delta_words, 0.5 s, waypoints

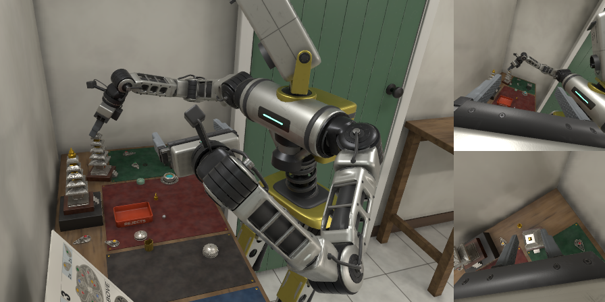R -416 569 1198, -50 86 1, 1 -1 100, 46. L -56 309 661, -37 7 93, 92 -12 38, 110. Base. Camera 750, 3 46 89, 100 -6 0

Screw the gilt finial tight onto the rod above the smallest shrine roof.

R right 9 up 45 tipnear 1 tipright 12 L right 0 B500500500
